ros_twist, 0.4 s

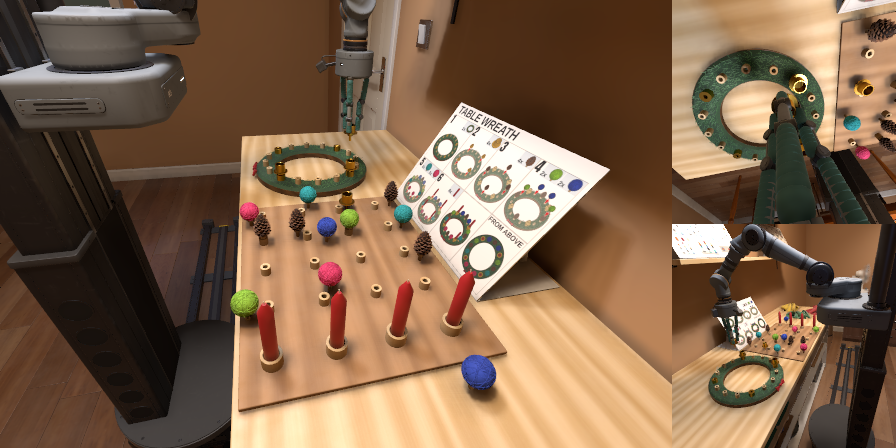R 572 233 171, 0 -1 -100, 53 -85 1, 27. Base. Camera 309 -669 457, 20 80 -56, 97 -23 3

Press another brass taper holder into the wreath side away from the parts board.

twist: {linear: {x: 0.007, y: 0.236, z: 0.019}, angular: {x: 0.00, y: 0.00, z: 0.00}}
gripper: {position: 0.017}
cmd_vel: {linear: {x: 0.000, y: 0.000}, angular: {z: 0.000}}
